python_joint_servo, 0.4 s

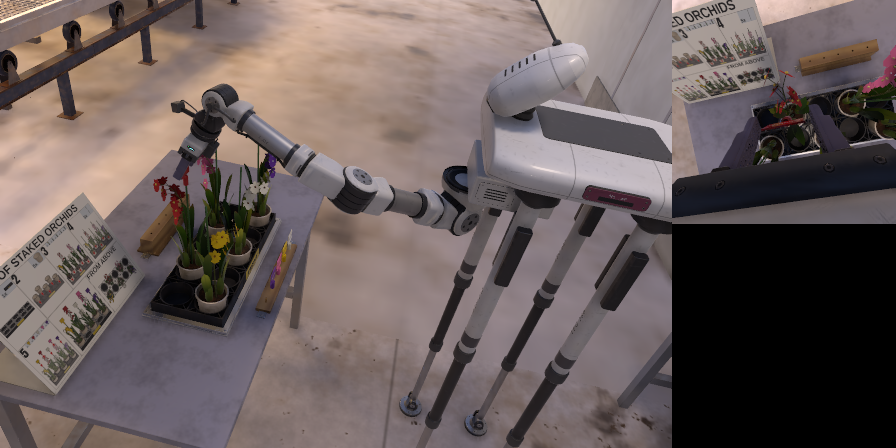R joints -41 109 77 49 88 87 -11, 947 162 391, 43 0 -90, 0 -100 0, 60. Torso joints 676. Base. Camera 448 1187 1107, 8 -79 -61, -97 -19 13
arm.servo_j([-0.714, 1.899, 1.342, 0.858, 1.544, 1.514, -0.187])
arm.gripper.move(0.060)
torso.move(0.676)
base.move(0.000, 0.000, 0.000)

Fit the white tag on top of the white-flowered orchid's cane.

arm.servo_j([-0.715, 1.918, 1.334, 0.850, 1.535, 1.531, -0.184])
